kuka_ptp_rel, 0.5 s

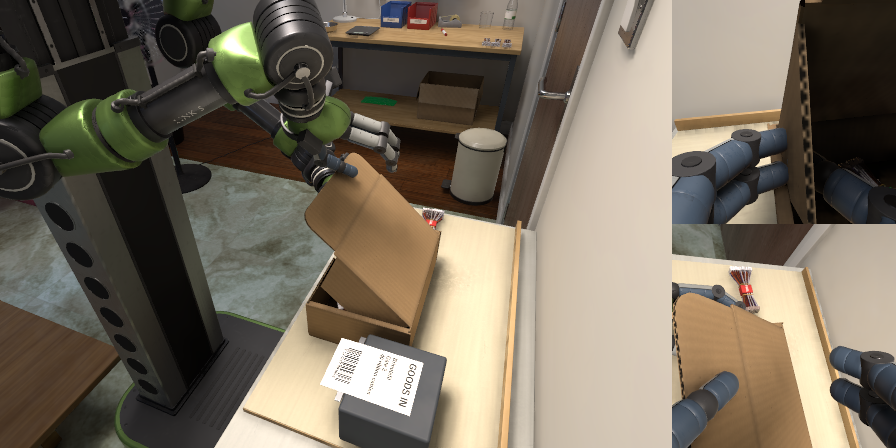R joints -24 -7 122 31 -109 25, 424 24 1035, 50 48 -72, 85 -15 50, 59, tips 0 -39 145, 12 38 147, -12 38 146. L joints -4 -23 83 104 -44 -31, 451 115 887, 98 -12 -16, -14 -98 -14, 0, tips 0 11 144, 12 -4 145, -12 -3 142. Torso joints 756. Base. Camera 584 -501 1333, -30 74 -60, 93 37 -2

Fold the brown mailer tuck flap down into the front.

R: PTP_REL {A1 0.70, A2 -0.10, A3 -6.42, A4 1.98, A5 1.19, A6 -0.73}
R: GRIP(60.5)
